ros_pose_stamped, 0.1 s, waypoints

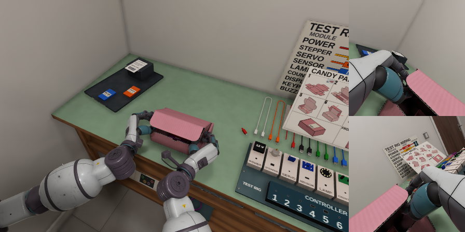R 746 -99 906, 85 37 -38, 47 -85 23, 8, tips 24 44 153, 31 79 156, 6 67 153. L 749 108 907, 84 -39 -37, -49 -84 -23, 8, tips 24 -46 153, 30 -79 156, 6 -69 152. Base. Camera 241 -209 1558, 63 28 -72, 42 -91 1
right_pose: {position: {x: 0.7463, y: -0.0993, z: 0.9059}, orientation: {x: -0.785, y: -0.270, z: -0.556, w: 0.043}}
right_gripper: {position: 0.0083}
right_thumb: {thumb_x: 0.0243, thumb_y: 0.0444, thumb_z: 0.1528}
right_index: {index_x: 0.0307, index_y: 0.0789, index_z: 0.1557}
right_middle: {middle_x: 0.0057, middle_y: 0.0672, middle_z: 0.1528}
left_pose: {position: {x: 0.7488, y: 0.1080, z: 0.9065}, orientation: {x: 0.782, y: -0.275, z: 0.558, w: 0.050}}
left_gripper: {position: 0.0080}
left_thumb: {thumb_x: 0.0242, thumb_y: -0.0456, thumb_z: 0.1527}
left_index: {index_x: 0.0298, index_y: -0.0788, index_z: 0.1560}
left_middle: {middle_x: 0.0064, middle_y: -0.0691, middle_z: 0.1524}
base: {forward: 0.0000, left: 0.0000, turn_left: 0.000}

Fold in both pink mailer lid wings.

right_pose: {position: {x: 0.7460, y: -0.0973, z: 0.9042}, orientation: {x: -0.787, y: -0.270, z: -0.553, w: 0.046}}
right_gripper: {position: 0.0232}
right_thumb: {thumb_x: 0.0226, thumb_y: 0.0364, thumb_z: 0.1529}
right_index: {index_x: 0.0301, index_y: 0.0816, index_z: 0.1544}
right_middle: {middle_x: 0.0057, middle_y: 0.0785, middle_z: 0.1539}
left_pose: {position: {x: 0.7494, y: 0.1066, z: 0.9054}, orientation: {x: 0.782, y: -0.277, z: 0.556, w: 0.052}}
left_gripper: {position: 0.0220}
left_thumb: {thumb_x: 0.0226, thumb_y: -0.0378, thumb_z: 0.1527}
left_index: {index_x: 0.0298, index_y: -0.0810, index_z: 0.1548}
left_middle: {middle_x: 0.0064, middle_y: -0.0779, middle_z: 0.1540}
base: {forward: -0.0007, left: 0.0002, turn_left: 0.001}
